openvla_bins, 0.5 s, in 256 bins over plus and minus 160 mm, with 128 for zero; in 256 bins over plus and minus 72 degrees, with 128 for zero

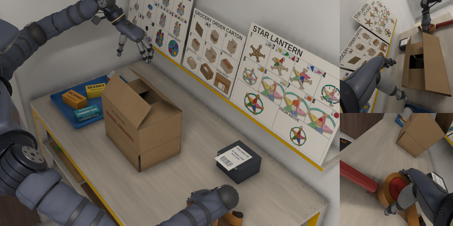R 97 335 1405, 0 79 62, -43 -56 71, 96, tips 15 -13 122, 22 112 121, 4 106 125, -13 102 121, -28 101 104. L -134 -207 1608, 1 79 61, -92 -23 32, 96, tips 15 12 123, 21 -104 125, 5 -106 125, -12 -106 122, -28 -104 102. Base. Camera 1993, 0 -78 -62

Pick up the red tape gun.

107 122 134 128 180 169 246 128 128 128 128 128 128 128 128 128 128 128 128 128 128 128 128 128 128 128 128 128 255 128 128 128 128 128 128 128 128 128 128 128 128 128 128 128 128 128 128
